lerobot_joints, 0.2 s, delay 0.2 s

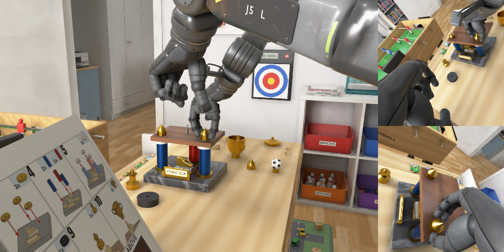R joints 126 39 -121 111 73 -91 122, 517 -244 885, 0 -1 -100, 60 -80 1, 27, tips 15 24 124, 24 65 125, 7 67 125, -10 43 56, -22 42 51. L joints 105 26 -76 76 105 -72 -7, 569 26 1000, -12 -7 -99, -49 87 0, 28, tips 16 -17 107, 16 -76 108, 6 -44 74, -10 -40 66, -21 -39 60. Torso joints 189. Base. Camera 596 604 1125, -4 -97 -25, -100 5 0
{"right_j1.pos": 125.9, "right_j2.pos": 39.3, "right_j3.pos": -120.6, "right_j4.pos": 111.0, "right_j5.pos": 72.8, "right_j6.pos": -90.6, "right_j7.pos": 121.9, "right_grip.pos": 29, "right_thumb_x.pos": 14.6, "right_thumb_y.pos": 23.5, "right_thumb_z.pos": 123.7, "right_index_x.pos": 23.8, "right_index_y.pos": 65.1, "right_index_z.pos": 124.5, "right_middle_x.pos": 6.8, "right_middle_y.pos": 66.9, "right_middle_z.pos": 125.4, "right_ring_x.pos": -10.4, "right_ring_y.pos": 42.5, "right_ring_z.pos": 55.9, "right_little_x.pos": -22.1, "right_little_y.pos": 42.0, "right_little_z.pos": 50.8, "left_j1.pos": 105.1, "left_j2.pos": 26.1, "left_j3.pos": -75.9, "left_j4.pos": 76.0, "left_j5.pos": 104.6, "left_j6.pos": -71.9, "left_j7.pos": -7.1, "left_grip.pos": 29, "left_thumb_x.pos": 15.9, "left_thumb_y.pos": -17.2, "left_thumb_z.pos": 107.0, "left_index_x.pos": 16.1, "left_index_y.pos": -76.1, "left_index_z.pos": 107.8, "left_middle_x.pos": 6.3, "left_middle_y.pos": -43.6, "left_middle_z.pos": 73.9, "left_ring_x.pos": -9.7, "left_ring_y.pos": -39.9, "left_ring_z.pos": 66.1, "left_little_x.pos": -21.1, "left_little_y.pos": -38.8, "left_little_z.pos": 59.5, "t1.pos": 189.2, "forward.pos": 0.0, "left.pos": 0.0, "turn_left.pos": 0.0}

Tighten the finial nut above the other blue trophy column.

{"right_j1.pos": 128.6, "right_j2.pos": 56.0, "right_j3.pos": -122.5, "right_j4.pos": 118.6, "right_j5.pos": 64.1, "right_j6.pos": -61.4, "right_j7.pos": 73.6, "right_grip.pos": 30, "right_thumb_x.pos": 14.7, "right_thumb_y.pos": 24.0, "right_thumb_z.pos": 124.8, "right_index_x.pos": 23.8, "right_index_y.pos": 68.2, "right_index_z.pos": 125.4, "right_middle_x.pos": 6.8, "right_middle_y.pos": 68.6, "right_middle_z.pos": 124.9, "right_ring_x.pos": -10.4, "right_ring_y.pos": 41.3, "right_ring_z.pos": 61.6, "right_little_x.pos": -21.0, "right_little_y.pos": 38.9, "right_little_z.pos": 58.3, "left_j1.pos": 105.3, "left_j2.pos": 26.0, "left_j3.pos": -75.9, "left_j4.pos": 75.9, "left_j5.pos": 104.6, "left_j6.pos": -72.0, "left_j7.pos": -7.1, "left_grip.pos": 29, "left_thumb_x.pos": 15.9, "left_thumb_y.pos": -17.4, "left_thumb_z.pos": 107.0, "left_index_x.pos": 16.0, "left_index_y.pos": -75.9, "left_index_z.pos": 107.8, "left_middle_x.pos": 6.3, "left_middle_y.pos": -43.6, "left_middle_z.pos": 74.0, "left_ring_x.pos": -9.7, "left_ring_y.pos": -39.8, "left_ring_z.pos": 66.1, "left_little_x.pos": -20.9, "left_little_y.pos": -38.7, "left_little_z.pos": 59.6, "t1.pos": 188.6, "forward.pos": 0.1, "left.pos": 0.0, "turn_left.pos": 0.0}
